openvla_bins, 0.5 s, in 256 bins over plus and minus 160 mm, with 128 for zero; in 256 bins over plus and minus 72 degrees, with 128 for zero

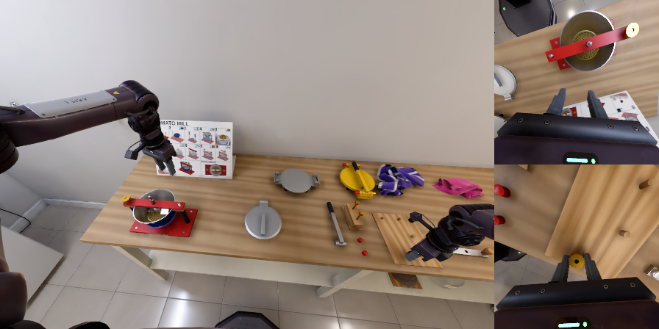R 618 338 656, 0 70 71, 90 -31 31, 28. L -303 18 664, 0 71 71, -90 -31 31, 42. Base. Head 4 45. Camera 735, 0 -71 -71

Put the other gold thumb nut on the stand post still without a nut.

60 104 127 128 105 105 0 128 128 128 128 128 128 97 128 128 128 128 128
